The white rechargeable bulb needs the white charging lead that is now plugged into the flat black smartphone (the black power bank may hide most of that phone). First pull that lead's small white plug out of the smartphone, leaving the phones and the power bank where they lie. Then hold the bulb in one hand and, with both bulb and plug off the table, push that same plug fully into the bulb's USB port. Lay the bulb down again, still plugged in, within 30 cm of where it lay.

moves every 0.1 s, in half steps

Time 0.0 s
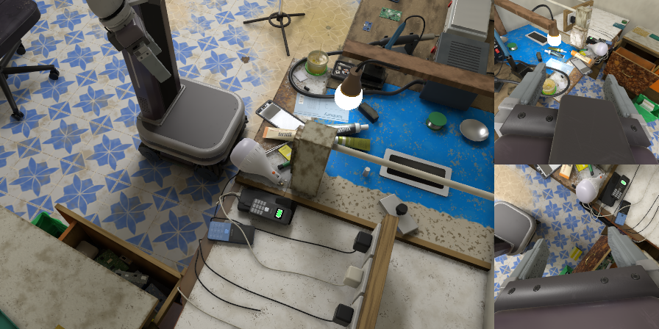C558 R452672418544590496532480407094e431573471 L527676540516529406401507485094e517591596

R500498502 L500498502500500500460
R504500502500502498500 L508506490504496502460
R508502500500506496500 L519518471510490508462
R516506499500510492500 L528528449515484513500
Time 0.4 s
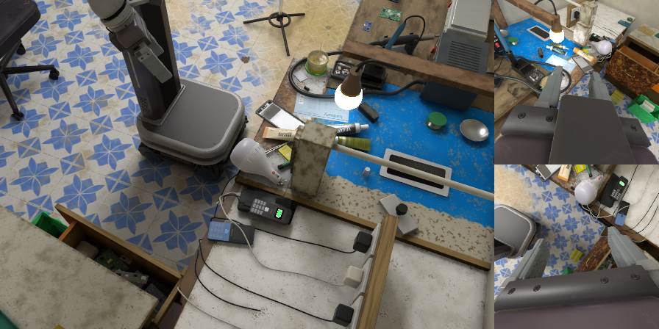C558 R454672418546589495528480406094e431573471 L530678535519534408402503481044e517591591

R522508499503512488500 L533532433519478515500
R524510499503514486500 L532530425519474517500
R524508499503516486500 L528522423517472519500
R524508501503514488500 L516514423513472521500
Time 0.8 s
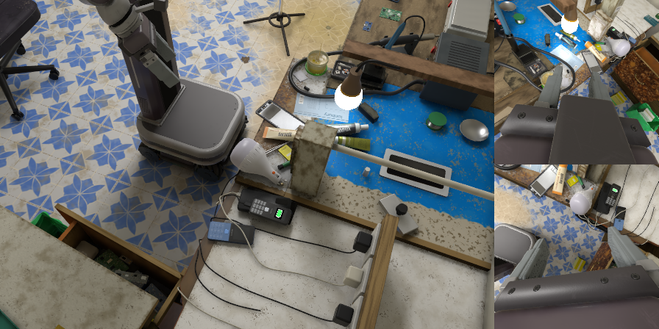C558 R460675417553584491516480403094e431575469 L536684518530548418408494462044e511589574

R524508501501514488500 L506508420509470520500
R524508499501516486500 L494504420507472522500
R524508499503516486500 L482500419505474526500
R524508501503514486500 L472494419505476528500
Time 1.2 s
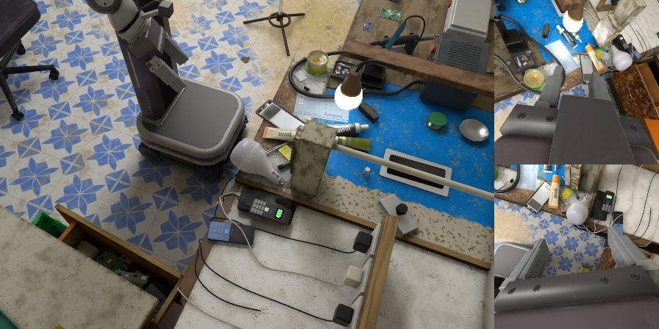C558 R465677416560579486503480402094e432577467 L534685499536558427420479444044e501587561

R522506501501514486500 L462492420505478530500
R522506499501514488500 L456490424503480530500
R524508499503514488500 L451486426505484530500
R524508499503516486500 L451482430506486532500
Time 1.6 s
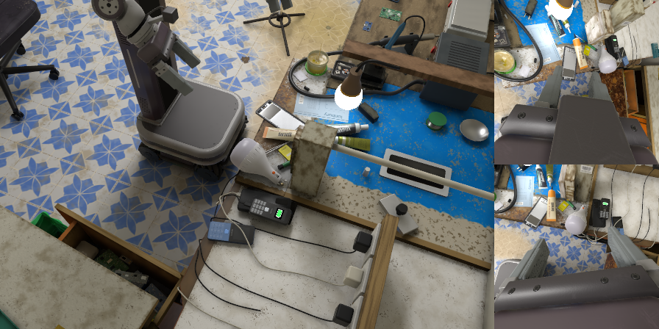C558 R471680416566573480490482402094e433579465 L524683481531569435436464432044e492585554

R524508499501516486500 L455480436510488533500
R524508501501514488500 L465480444515488529500
R524506501503514488500 L476484451517486527500
R522506499503514486500 L478484449517486527500
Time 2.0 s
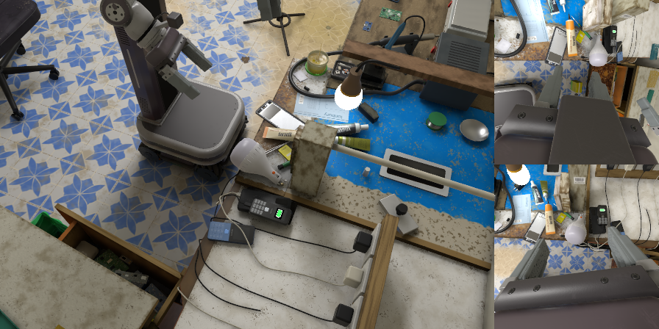C558 R476682415570566473477486404094e435581462 L518679468520582446453460422044e488586549

R522508499503514486500 L475482439513488525500
R522508499503516486500 L469484436505488528500
R522508499501516486500 L465484442497486530500
R524508501501514488500 L464482448490484532500
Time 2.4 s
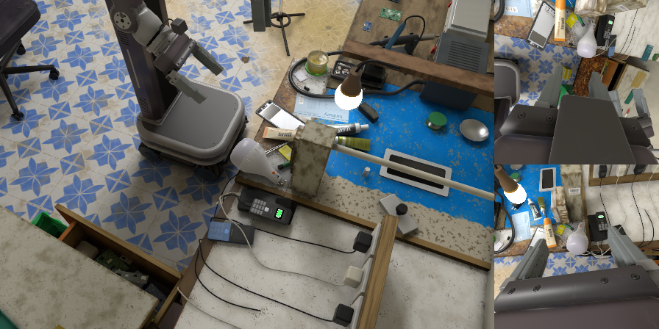C558 R481684414573559466465490407094e437585460 L511676454507586450471453416044e488591541

R522508501503514488500 L464482452489484531500
R522506499503514486500 L464480452489486531500
R522506499501514486500 L462478450487488531500
R522506497501514488500 L460474450484490533500
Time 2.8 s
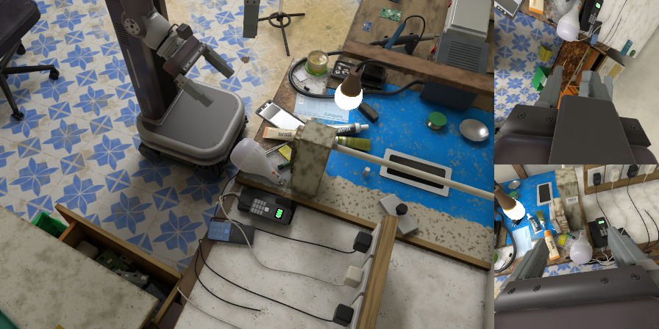C558 R487686413574553459454496411094e440589457 L502671443492581442492442419044e489596537

R520508497503514488500e516524507 L462470452484490533500e500512492
R516506501502512490500e511526519 L468470456487492529500e505520484
R510502504500508492500 L472474465487494525500
R506500504500504496500e504512510 L481482479491496516500e502510492
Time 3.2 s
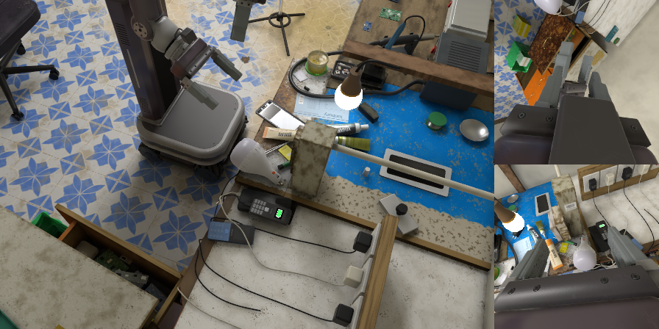C558 R490688412574548454447500415094e443594459 L495666433479573435510435425044e489600534

R502500502500502498500 L494492492496498506500
hold
hold
hold
hold
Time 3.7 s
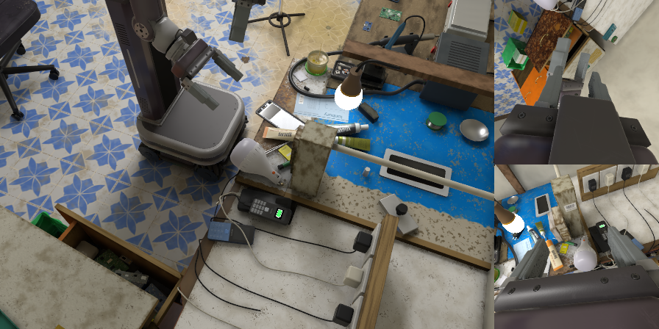C558 R490688412574548453447500415094e443595460 L495665433478572434511434425044e489600533

R498496504
R498494504 L498496508
R498494504
hold
hold
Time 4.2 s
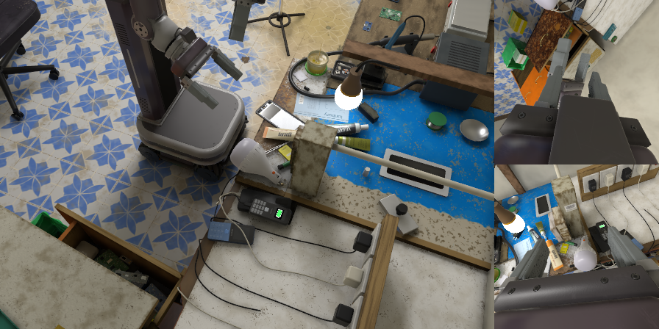C558 R490688412574548453447500415094e443594460 L495665433478572434511434425044e489600533

hold
R500500502 L500500504
R500508504e500512500 L500508504e500514498
R500520504e500524500 L500520504e500526498
R498530502e500534500 L498532504e500536498
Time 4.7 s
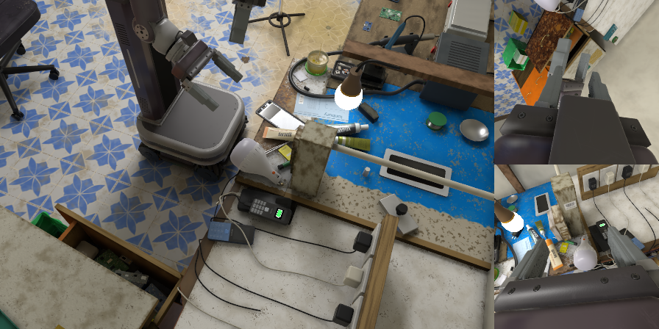C558 R490690413574548453447500415094e443597460 L495668433478572434511434425044e489602533

R498538502e500542498 L498540502e500542498
R498548502e500548494 L498548502e500548496
R500550502e502550492 L500548502e500548496
R500542502e502544496 L500544504e500544498
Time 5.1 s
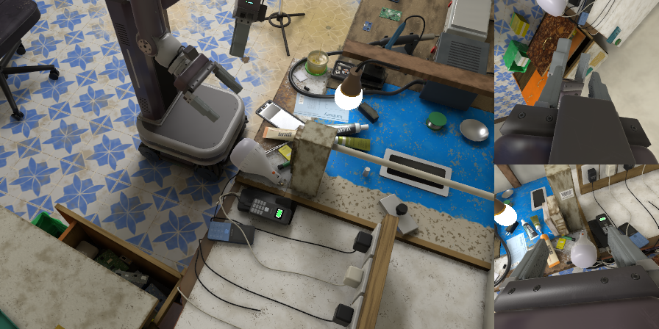C558 R490701412574548453447500415094e443607459 L495678433478572434511434425044e489612533

R500536504e500540500 L498538504e500542500
R498536504e500540500 L498538504e500542500
R498536504e500540500 L498536504e500540500
R498538502e500540498 L500536504e500540498
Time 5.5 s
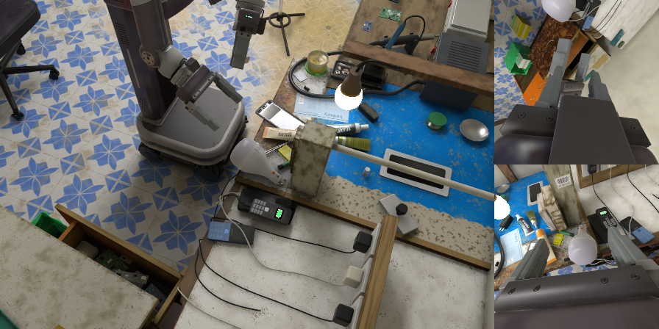C558 R490710413574548453447500415094e443616459 L495688433478572434511434425044e489621533

R500536502e500538500 L500536504e500540500
R500536502e500538500 L498536502e500542498
R500534502e500538500 L498534502e500542500
R498538502e500540500 L498538504e500542500
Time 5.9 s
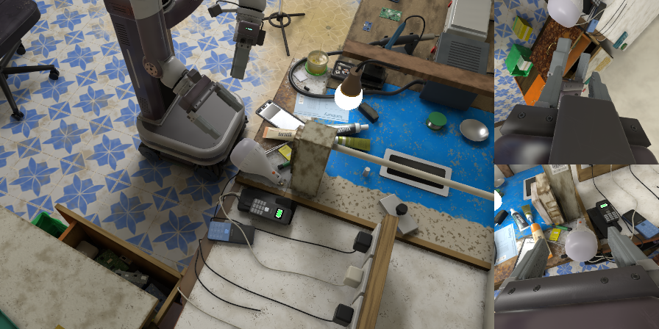C558 R490719412574548453447500415094e443625459 L495696433478572434511434425044e489630533

R498538504e500542500 L500540504e500542500
R500538502e500540498 L500538502e500542498
R500534502e500538500 L500534502e500540498
R500534502e500536500 L498534504e500540500
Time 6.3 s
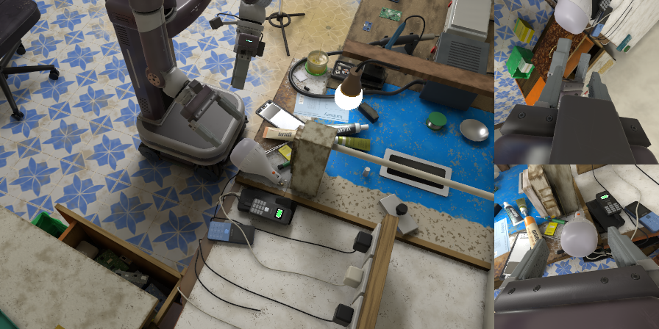C558 R490728412574548453447500415094e443634460 L495705433478572434511434425044e489639533

R498536502e500540500 L498538504e500542500
R498536504e500540502 L498536502e500542500
R500528502e500532504 L500528502e500538500
R500516502e500522504 L500518504e500528502
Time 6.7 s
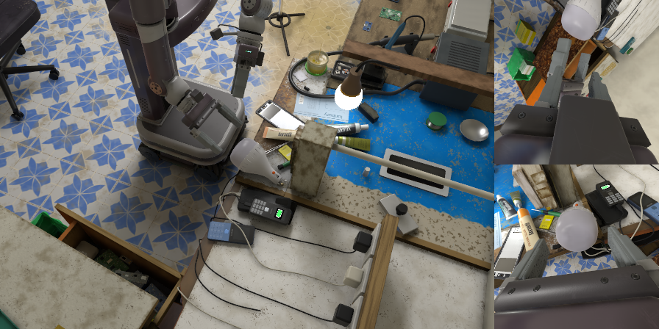C558 R490736412574548453447501415094e443642460 L495713433478572434511434425044e489647533

R498506502
hold
hold
hold
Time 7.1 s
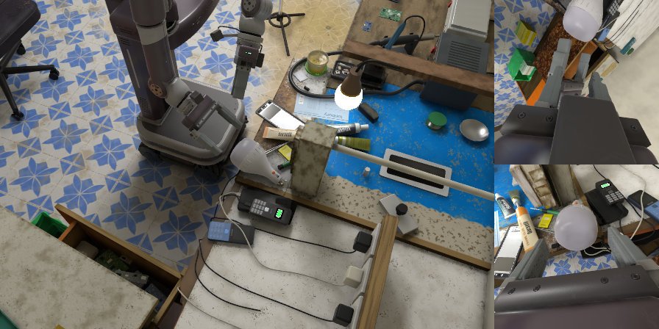C558 R490736412574548453447500415094e443643460 L495714433478572434511434425044e489649534

hold
R514510499500504502500
R526522491498508502500e524526501 Le502502498
R531526487498508500500e526534505 Le500502496
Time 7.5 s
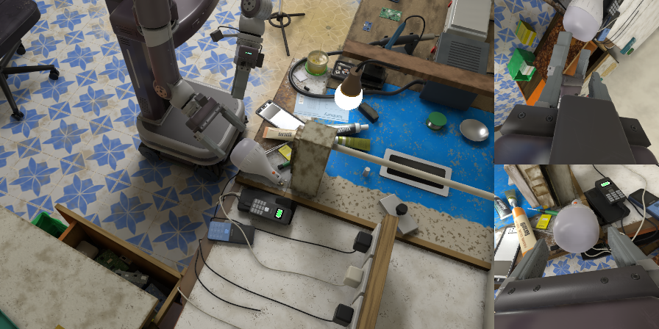C558 R493739411573548451444500417094e446646460 L495714433478572434511434425044e489649533

R531524485500506500500e524534503 Le500502496
R531524483500504500500e522532499 Le502502498
R531522481e520532497 Le500502498
R531518481
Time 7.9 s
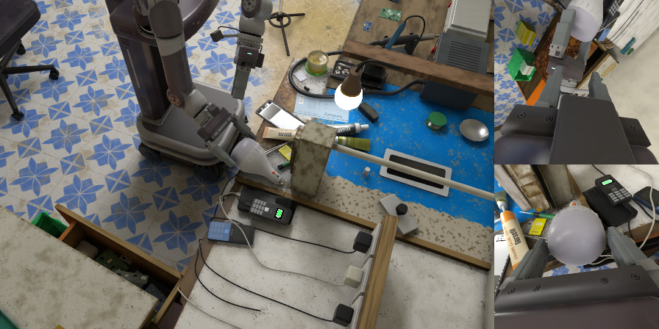C558 R500745407571548449442500419094e451653460 L495714433478572434511434425044e489648533

R529518481
R527516481
R523514483
R512508491
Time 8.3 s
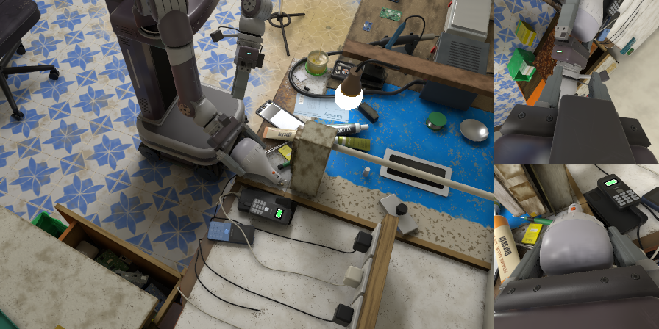C558 R507749402571548449442500419094e455658458 L495714433478572434511434425044e489648533

hold
hold
R500496504500500500489
hold
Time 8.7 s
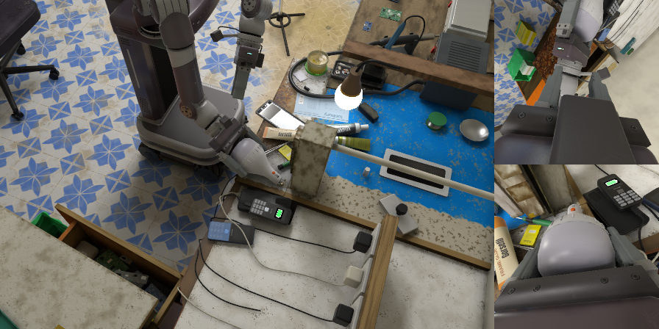C558 R507750402571548449442500419091e455658458 L495714433478572434511434425044e489648533

hold
hold
R498494502498500500493 L500498502
R494480504496498504500 L504502500
R488464507494494508500 L512506497498500500500
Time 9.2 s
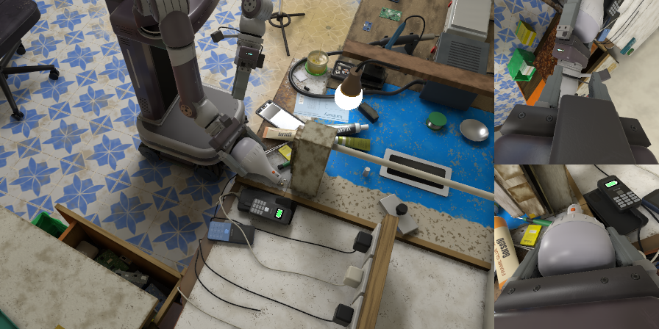C558 R507749402571548449442499419089e455657459 L495714433478572434511434425044e489649533

R477458513487488511500 L518510495
R467462518483484515500 L522512493498498502500
R459474524481482517500 L524514491498498502500
R453484526481480519504 L525518489496498500500
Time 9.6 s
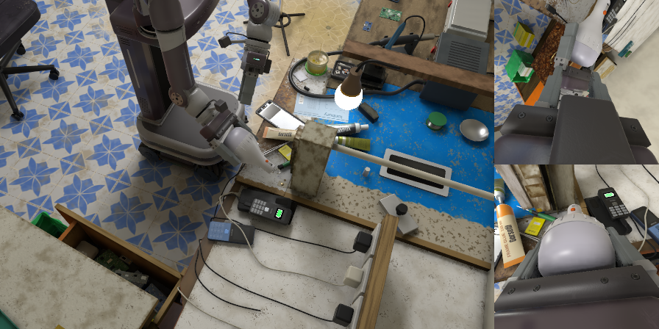C558 R500741406571551451452482414089e450649463 L501718431478571433512434426044e492654531

R453490526479480521500 L519520487496498500500
R453490526479480521500 L511522486
R457488526479480519500 L505522486
R461486524481482519500 L499522486
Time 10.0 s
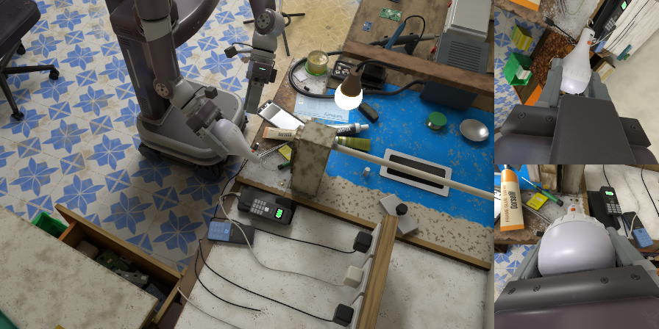C558 R490738411570554453470462412089e443644467 L504723427478570432513433427044e494661528

R465484524481482519500 L493524486
R467480522479480521500 L491522486
R473478521479480521500 L491522488
R477476521479480519500 L491522488
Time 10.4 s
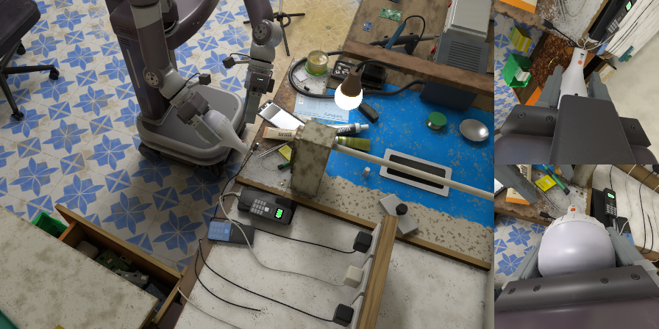C558 R483735416567558454490446417089e439639473 L502728423479570432513433427044e494668526

R479476523479480519500 L491522488
R481476521481482519500 L490520490
R483478517483484517500 L492514492
R487482513487488513500e496478502 L494508496e498516496
